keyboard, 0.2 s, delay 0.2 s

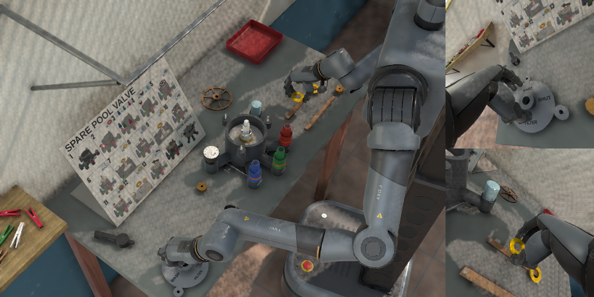R 253 1348 1212, 0 100 0, -83 0 56, 33, tips 17 20 123, 26 70 124, 6 68 124, -13 41 58. L -97 1358 632, 0 100 1, 96 0 -29, 62, tips 17 -8 123, 27 -86 125, 6 -86 125, -13 -40 67. Camera 1407, 0 80 59, 100 0 0

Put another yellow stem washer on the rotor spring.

R> a26 r25 s28 q3 x15
